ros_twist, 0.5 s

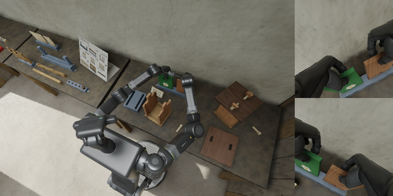R 654 -145 202, 0 19 -98, 100 -1 0, 8, tips 15 32 125, 24 56 126, 6 56 125, -10 42 56, -22 42 51. L 655 -19 202, -1 -19 -98, -100 0 1, 8, tips 15 -33 124, 23 -56 126, 6 -57 125, -10 -41 58, -21 -41 52. Base. Camera 5 -315 1251, 35 31 -89, 45 -89 -13

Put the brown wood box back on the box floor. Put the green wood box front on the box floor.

right_twist: {linear: {x: -0.063, y: 0.035, z: 0.167}, angular: {x: 0.00, y: 0.00, z: -0.05}}
right_gripper: {position: 0.000}
right_thumb: {thumb_x: 0.000, thumb_y: 0.000, thumb_z: 0.000}
right_index: {index_x: 0.000, index_y: 0.000, index_z: 0.000}
right_middle: {middle_x: 0.000, middle_y: 0.000, middle_z: 0.000}
right_ring: {ring_x: 0.000, ring_y: 0.000, ring_z: 0.000}
right_little: {little_x: 0.000, little_y: 0.000, little_z: 0.000}
left_twist: {linear: {x: -0.067, y: 0.055, z: 0.140}, angular: {x: 0.00, y: 0.00, z: -0.06}}
left_gripper: {position: 0.000}
left_thumb: {thumb_x: 0.000, thumb_y: 0.000, thumb_z: 0.000}
left_index: {index_x: 0.000, index_y: 0.000, index_z: 0.000}
left_middle: {middle_x: 0.000, middle_y: 0.000, middle_z: 0.000}
left_ring: {ring_x: 0.001, ring_y: -0.003, ring_z: -0.001}
left_little: {little_x: 0.000, little_y: 0.000, little_z: 0.000}
cmd_vel: {linear: {x: 0.000, y: 0.000}, angular: {z: 0.000}}
